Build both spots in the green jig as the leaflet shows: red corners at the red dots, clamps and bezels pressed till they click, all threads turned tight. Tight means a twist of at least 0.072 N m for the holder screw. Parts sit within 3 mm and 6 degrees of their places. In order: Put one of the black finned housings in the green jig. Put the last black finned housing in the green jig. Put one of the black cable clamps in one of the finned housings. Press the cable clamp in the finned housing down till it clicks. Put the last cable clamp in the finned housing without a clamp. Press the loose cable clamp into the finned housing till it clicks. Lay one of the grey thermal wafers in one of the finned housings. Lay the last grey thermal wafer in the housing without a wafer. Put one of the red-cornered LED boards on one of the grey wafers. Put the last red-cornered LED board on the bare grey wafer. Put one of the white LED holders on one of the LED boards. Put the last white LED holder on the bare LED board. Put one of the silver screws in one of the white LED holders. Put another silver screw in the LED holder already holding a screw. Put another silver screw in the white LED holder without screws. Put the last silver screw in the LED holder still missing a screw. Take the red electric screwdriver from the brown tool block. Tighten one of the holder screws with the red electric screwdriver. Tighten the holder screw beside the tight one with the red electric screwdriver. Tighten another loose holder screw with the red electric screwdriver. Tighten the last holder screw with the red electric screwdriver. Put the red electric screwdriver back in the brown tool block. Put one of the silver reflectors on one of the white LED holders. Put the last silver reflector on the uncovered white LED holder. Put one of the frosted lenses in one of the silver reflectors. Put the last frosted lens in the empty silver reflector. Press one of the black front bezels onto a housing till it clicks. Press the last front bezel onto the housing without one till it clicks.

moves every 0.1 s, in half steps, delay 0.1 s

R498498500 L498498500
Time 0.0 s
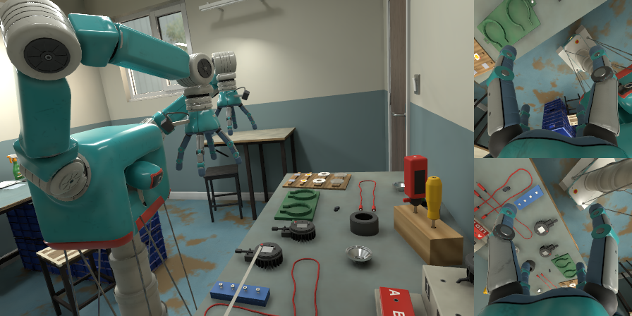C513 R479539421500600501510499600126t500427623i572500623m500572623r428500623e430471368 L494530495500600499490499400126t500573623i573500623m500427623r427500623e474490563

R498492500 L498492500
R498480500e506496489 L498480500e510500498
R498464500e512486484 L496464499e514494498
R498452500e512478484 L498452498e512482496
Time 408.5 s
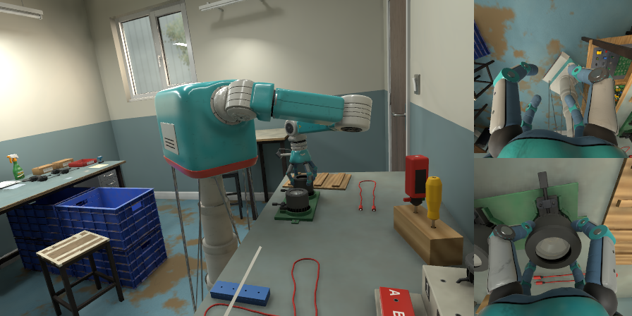C513 R553593525501600499596499527071t500457623i543500623m500542623r459500622e581526460 L487573646499600501595500530063t500538623i538500623m500462623r462500623e420500664

R499514497i459503484r541503483
R499518497i459503484r541503483
R499520497
R499520497
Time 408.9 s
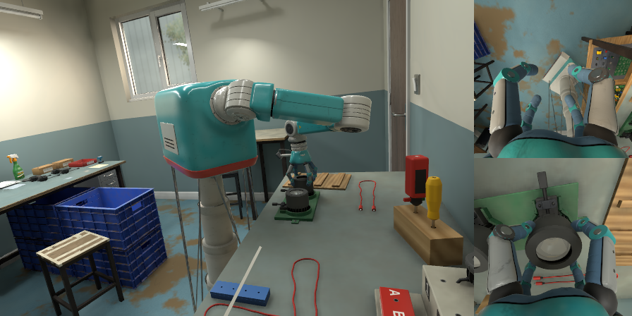C513 R553594525501600498596499527071t500458623i543500623m500542623r459500622e581527460 L487573646500600501595500530063t500538623i538500623m500462623r462500623e420500664

R500520496
R500516500504500500500
R500518500
hold
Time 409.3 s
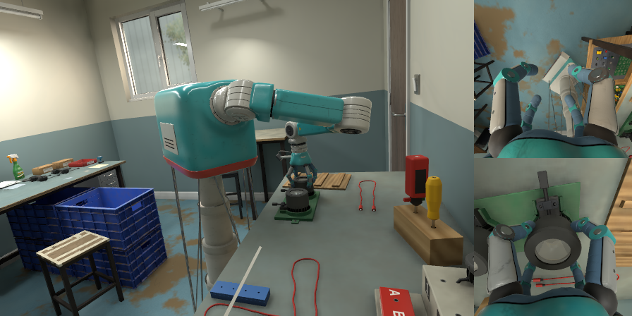C513 R553595525502600500596499527071t500458623i542500622m500541622r458500623e580528459 L487573646500600501595500530063t500538623i538500623m500462623r462500623e420500664

hold
R501500503497500501500
R501502503495500502500t500522495i469500491m500468490r533500490
R499504502495500502500t500508499i488500499m500488499r512500499
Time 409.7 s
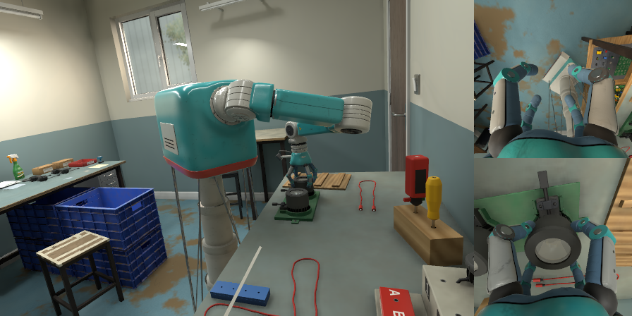C513 R553595525501600499596499527071t500457623i542500622m500541623r458500623e580527459 L487573646499600501595500530063t500538623i538500623m500462623r462500623e420500664

R499504502t500499500i501500500m500501500r499500500
Rt500498500i502500500m500502500r498500500
Rt500497500i503500500m500503500r498500500
Rt500496500i504500500m500503500r497500500
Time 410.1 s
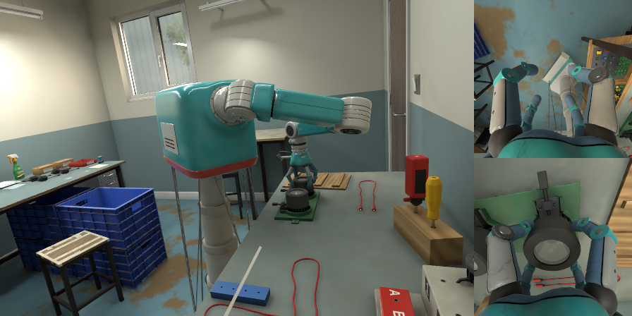C513 R553596525501600498596500527076t500455623i544500622m500544623r454500623e580528460 L487573646499600501595500530063t500538623i538500623m500462623r462500623e420500664

Rt500492500i507500500m500508500r493500500
Rt500494501i506500501r493500500
Rt500497500r495500500
Rm500502500r499500500
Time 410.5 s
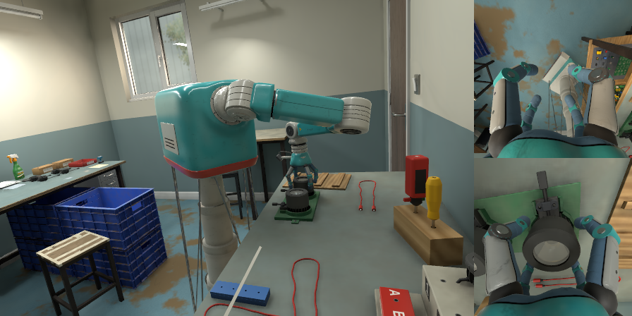C513 R553596525501600498596500527089t500448623i550500623m500550623r448500623e580528460 L487573646499600501595500530063t500538623i538500623m500462623r462500623e420500664

Ri501500500
hold
hold
R498480499
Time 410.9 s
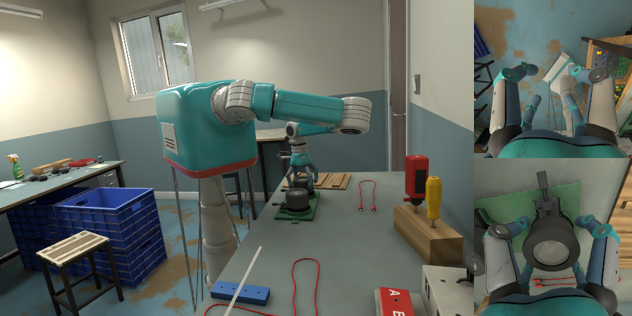C513 R553596525501600498596500527090t500448623i552500623m500552623r448500623e580528460 L487573646499600501595500530063t500538623i538500623m500462623r462500623e420500664

R499462497
R502452496500502500500
R504452488500506500500t500496500i504500500m500504500r496500500
R513452466500518500500t500490500i510500500m500510500r490500500
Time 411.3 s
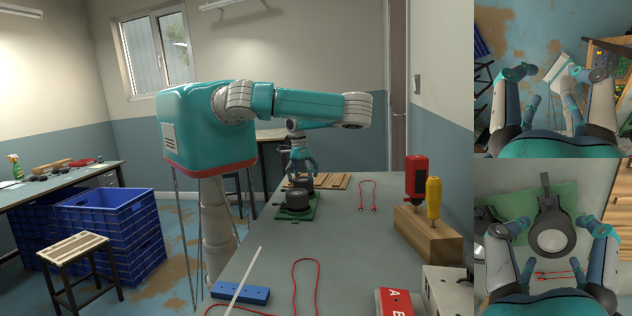C513 R554587524501600498597500526091t500448623i552500623m500552623r448500623e581522459 L487573646499600500595500530063t500538623i538500623m500462623r462500623e420500664

R525454439500530500500
R535456415502542501500m500507500
R542460400502552501500
R546464393500556500500
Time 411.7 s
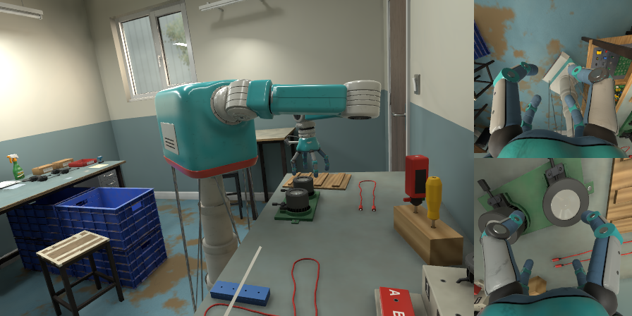C513 R560579510500600499600500501109t500439623i561500623m500561623r439500623e580516445 L487573646499600500595500530063t500538623i538500623m500462623r462500623e420500664

R545470391500556500500
R546474389501556498500
R546478389501556498500
R543486399501552498500
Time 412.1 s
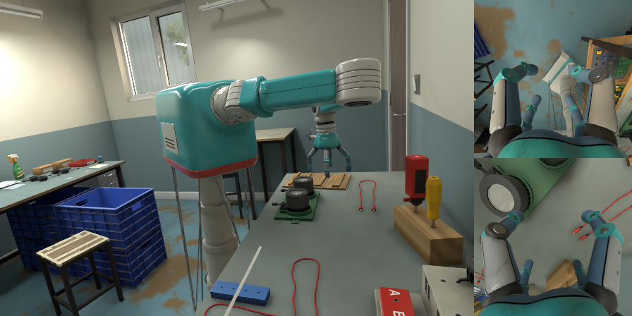C513 R572573483500600500589500455110t500439623i561500623m500562623r438500623e564501414 L487573646499600500595500530063t500538623i538500623m500462623r462500623e420500664

R539494412500546500500
R528506438500532500500
R516514461500518500500
R506510483500508500500
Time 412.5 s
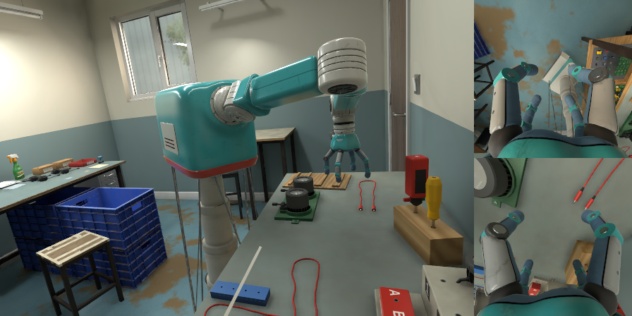C513 R578574469500600500575500434110t500439623i561500623m500562623r438500623e555495405 L487573646499600500595500530063t500538623i538500623m500462623r462500623e420500664

hold
R498498499
hold
hold
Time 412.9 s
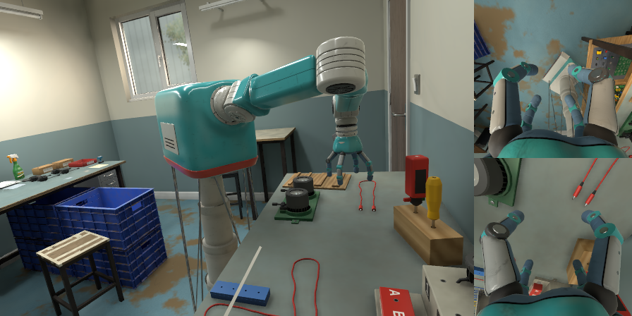C513 R579574469500600500574501433110t500439623i561500623m500562623r438500623e554495405 L487573646499600501595500530063t500538623i538500623m500462623r462500623e420500664

hold
hold
hold
hold
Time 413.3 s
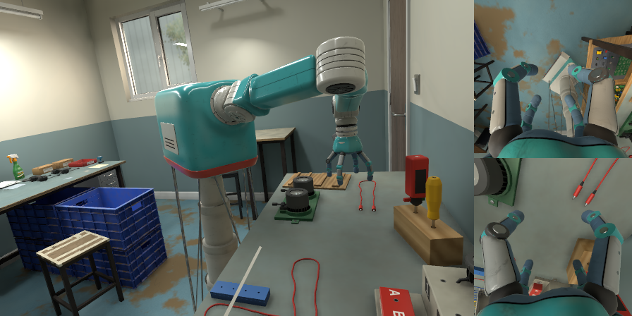C513 R578574469500600500574500433110t500439623i561500623m500562623r438500623e554495405 L487573646499600501595500530063t500538623i538500623m500462623r462500623e420500664

done
